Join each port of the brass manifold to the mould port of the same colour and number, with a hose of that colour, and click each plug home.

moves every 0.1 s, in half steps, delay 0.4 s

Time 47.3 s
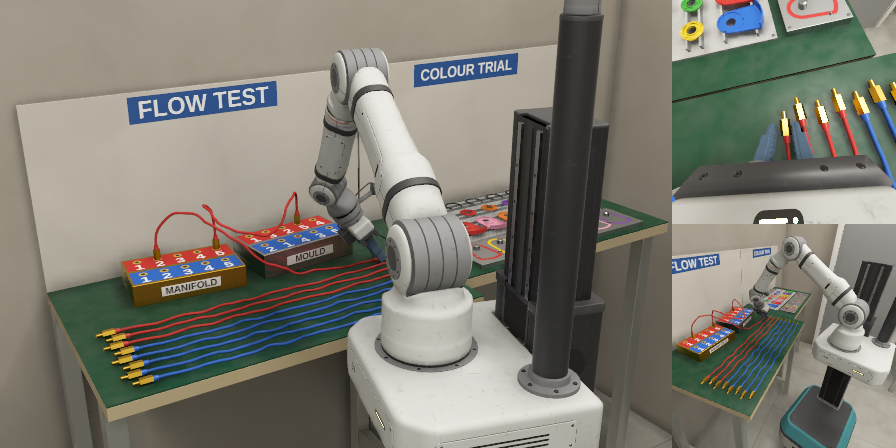C520 R524680675553583520535500406022e509561605

hold
hold
hold
hold
hold
hold
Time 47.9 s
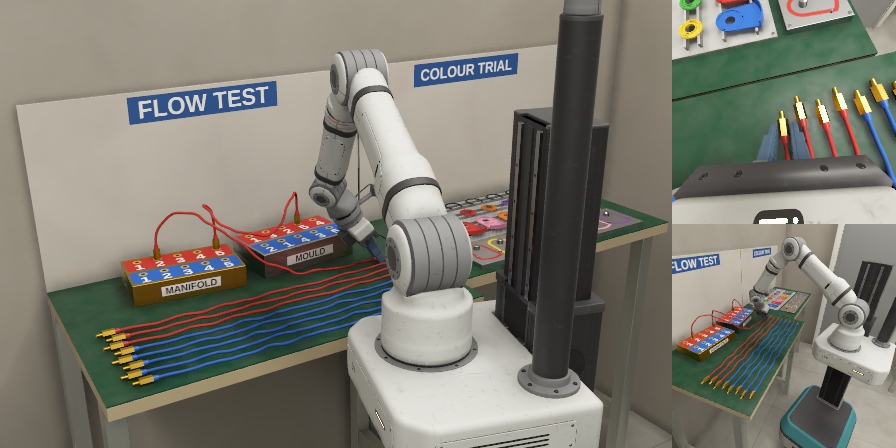C520 R524680675553583520535500406015e509561606

hold
R498488501
R494468507499500502500
R491446512498506514500
R485432519497516534500
R480430528493524548500
R474438534488528553500
R464452540485530554500
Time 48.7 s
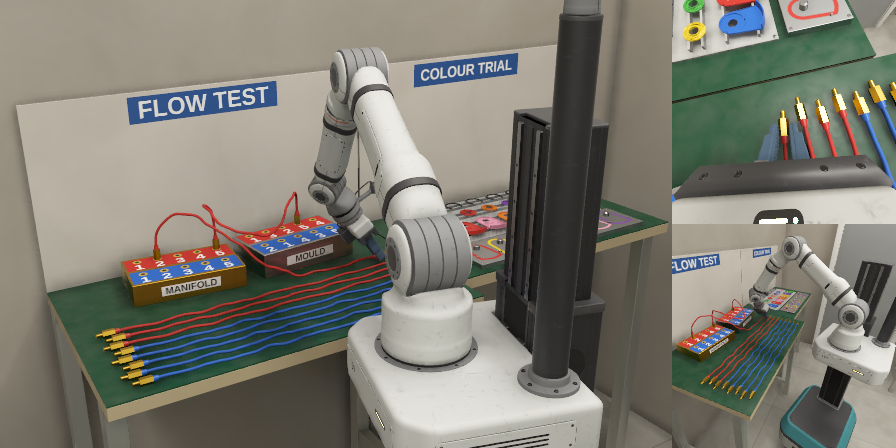C520 R524677675552583520535501406015e509559605

R457460542485532554500
R452468539485534554500
R448472531484538552500
R444476524484540550500
R441480517487542548500
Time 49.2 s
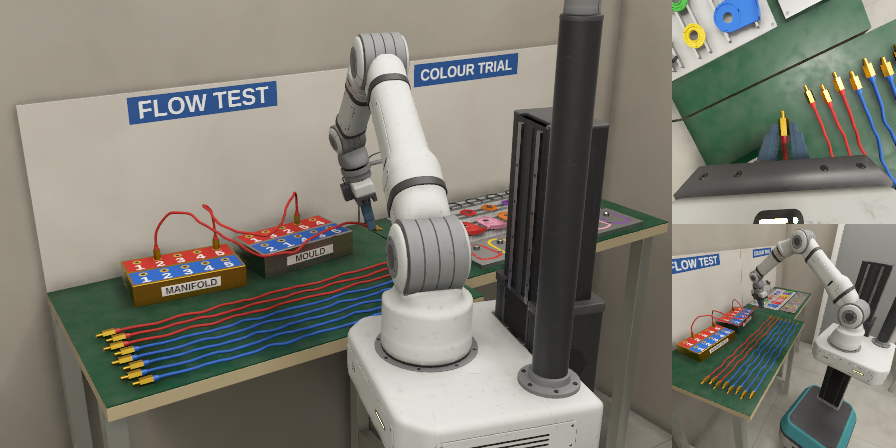C520 R518662682519598506514503401015e519554603

R441486511489544547500
R441490504490546545500
R432492498489544541500
R417496492489540532500
R407500491504526530500
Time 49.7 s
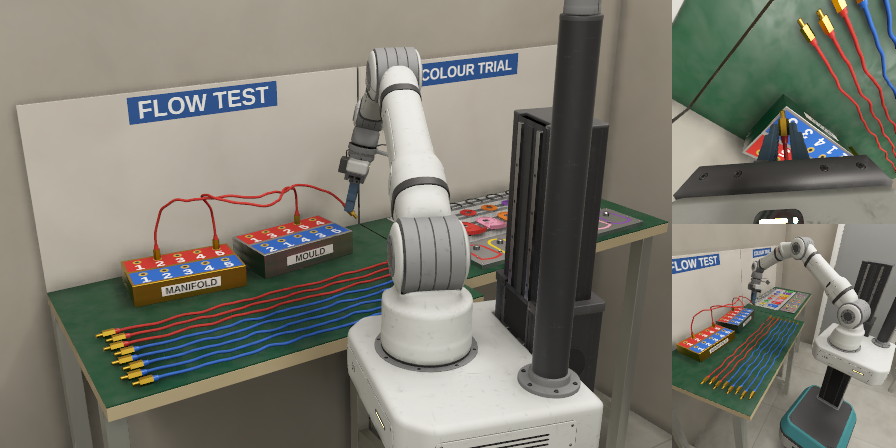C520 R504654690473596495481490402015e526561609

R408506495529512531500
R418510504547504532500
R426514513554500531500
R435520519547500525500
R447522521531500515500
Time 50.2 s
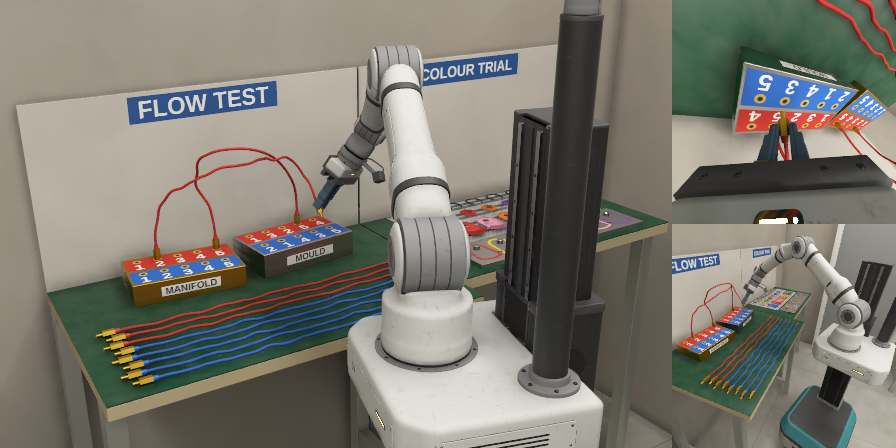C520 R484653690442581505456473414015e525559607

R463518515516500509500
hold
hold
hold
hold
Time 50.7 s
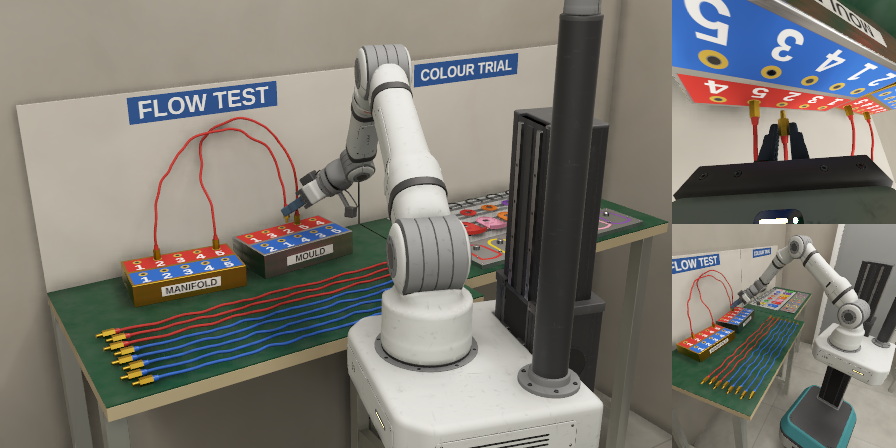C520 R466656694426558533458497409015e519560607

hold
R500500500
R500506500501500502500
R500512500503500503500
R501514498503500503500
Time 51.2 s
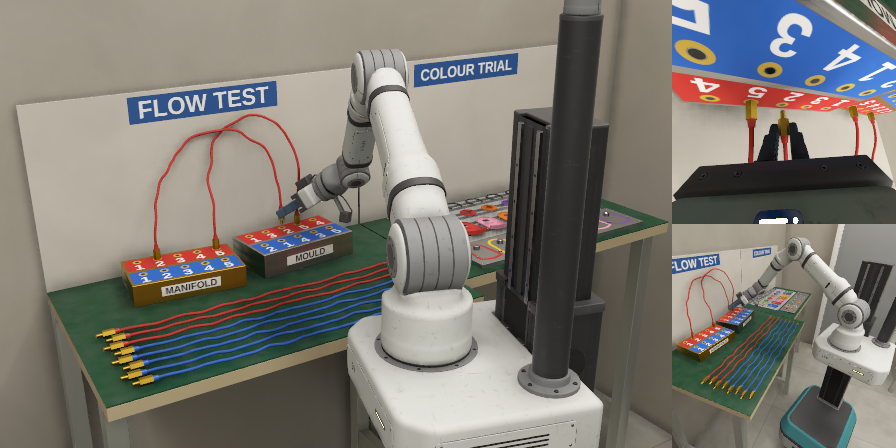C520 R464657695425556534458499409015e518561608

R501510498
R500510500
R500512500
R500516500499500498500
R498522499
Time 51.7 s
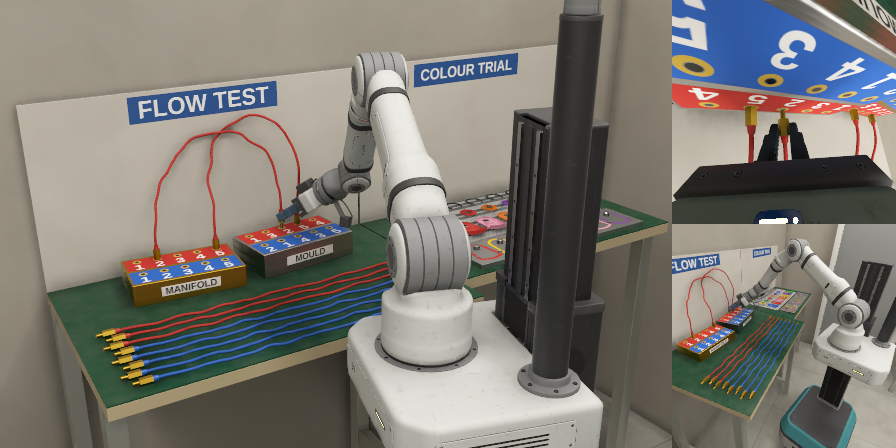C520 R464660694424554535458500409015e518563609

R498528499497500495500
R498530499
R498536499
R500540500495502495500
R498538501
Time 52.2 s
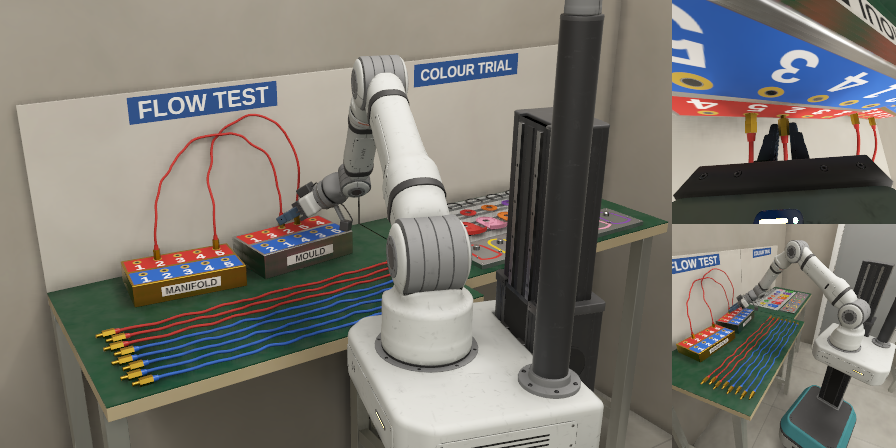C520 R464662695423554535458500409015e518565610

R496534501
R498536501
R498534499
R500516500497500495500
R500498500499500498500
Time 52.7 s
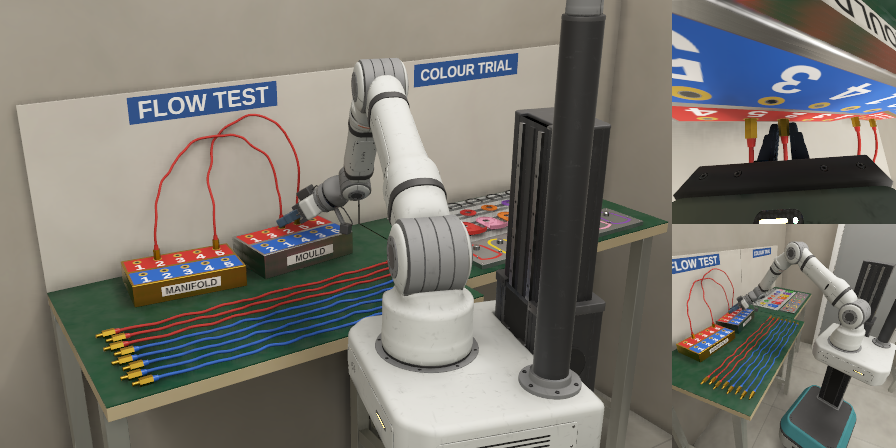C520 R464663695423553535458500409015e518566611

R500494500
hold
hold
R501494498500500500510
R501494498499500502507
hold
